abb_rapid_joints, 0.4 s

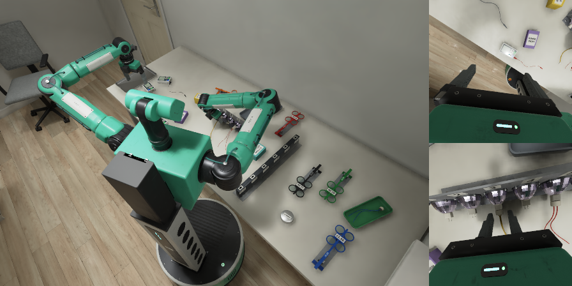R joints 93 7 -108 97 -108 80 -63, 563 44 45, 31 -13 -94, -39 -92 0, 33. L joints -9 116 21 108 118 -92 26, 462 466 332, 0 0 -100, 0 -100 0, 110. Torso joints 544. Camera -369 -512 1170, 52 35 -78, 41 -90 -13
T_ROB_R: MoveAbsJ [92.9,7.4,-108.2,96.9,-107.9,80.0,-63.3], vmax, fine, tool0;
T_ROB_R: g_MoveTo 32.7;
T_ROB_L: MoveAbsJ [-8.8,115.9,21.2,108.0,117.7,-91.8,25.5], vmax, fine, tool0;
T_ROB_L: g_MoveTo 110.0;
Set_torso [543.8];

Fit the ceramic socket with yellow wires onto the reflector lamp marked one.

T_ROB_R: MoveAbsJ [92.9,7.4,-108.2,96.6,-107.7,79.9,-63.7], vmax, fine, tool0;
T_ROB_R: g_MoveTo 27.7;
